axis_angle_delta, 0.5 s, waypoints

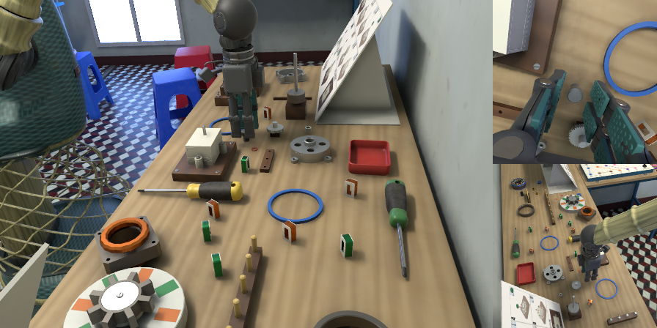R 659 -524 38, 0 0 -100, 35 94 0, 34. Camera 562 -1341 423, 10 86 -51, 98 -16 -8

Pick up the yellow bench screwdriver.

position: -0.6 -1.6 4.6; rotation: -0.01 -0.01 -1.00 13.5; gripper: 6.3
